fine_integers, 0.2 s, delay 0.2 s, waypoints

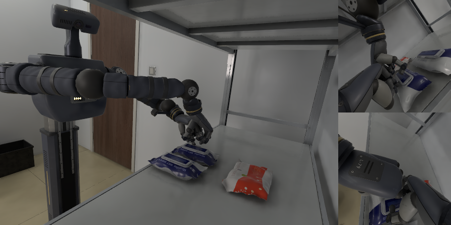R 609 155 50, -14 -19 -97, 57 79 -24, 28, tips 16 17 107, 16 77 107, 6 44 74, -10 40 67, -21 39 60. L 597 174 48, 51 -15 -85, -81 24 -53, 0, tips 21 -44 80, 17 -49 125, 6 -44 74, -10 -40 66, -22 -39 60. Camera 896 -475 328, -54 81 -22, 82 56 7
60918,15510,5040,-9410,-28956,3508,2794,1646,1709,10653,1621,7654,10719,605,4351,7444,-1016,4004,6651,-2130,3905,6002,59733,17361,4806,-16309,21948,-6349,0,2088,-4435,8009,1706,-4860,12464,597,-4357,7412,-976,-4009,6595,-2243,-3881,5958

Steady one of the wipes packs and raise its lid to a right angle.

61098,15676,4339,-9318,-28953,3573,2756,1655,1704,10644,1621,7668,10724,588,4349,7394,-1028,4011,6595,-2129,3919,5986,59813,17413,3324,-16374,22166,-6129,0,2101,-4436,8080,1766,-4290,12248,571,-4388,7412,-973,-4010,6585,-2241,-3882,5950
